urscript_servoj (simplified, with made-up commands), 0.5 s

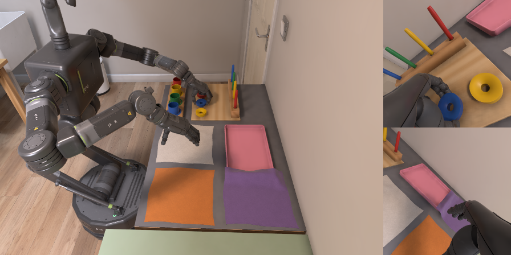R joints 99 61 -86 106 75 -65 33, 531 -262 212, 0 0 -100, 97 26 0, 96, tips 15 -12 123, 21 106 124, 4 106 125, -13 107 122, -28 104 102. L joints 50 41 -52 101 28 -80 56, 551 224 27, 0 0 -100, -98 -18 0, 48, tips 15 -15 124, 23 -77 125, 6 -77 125, -10 -40 60, -21 -39 54. Torso joints 253. Base. Camera 696 -934 891, -13 73 -67, 99 14 -4
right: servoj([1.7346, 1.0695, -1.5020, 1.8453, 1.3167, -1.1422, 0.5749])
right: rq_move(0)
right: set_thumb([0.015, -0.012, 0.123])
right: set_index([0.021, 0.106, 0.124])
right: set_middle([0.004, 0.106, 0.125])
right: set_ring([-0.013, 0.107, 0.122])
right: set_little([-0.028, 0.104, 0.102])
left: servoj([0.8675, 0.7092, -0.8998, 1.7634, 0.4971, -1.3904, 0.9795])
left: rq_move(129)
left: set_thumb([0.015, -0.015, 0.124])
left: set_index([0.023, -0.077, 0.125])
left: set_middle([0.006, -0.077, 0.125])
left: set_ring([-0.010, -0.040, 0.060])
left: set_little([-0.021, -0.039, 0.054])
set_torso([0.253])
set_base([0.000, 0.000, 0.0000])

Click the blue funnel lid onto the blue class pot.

right: servoj([1.7368, 1.0699, -1.5008, 1.8461, 1.3181, -1.1442, 0.5746])
left: servoj([0.9414, 0.7281, -0.8936, 1.8227, 0.5619, -1.4790, 0.9841])
left: rq_move(167)
left: set_thumb([0.018, -0.049, 0.115])
left: set_index([0.022, -0.061, 0.122])
left: set_middle([0.005, -0.060, 0.120])
left: set_ring([-0.010, -0.042, 0.056])
left: set_little([-0.021, -0.041, 0.051])
set_torso([0.252])
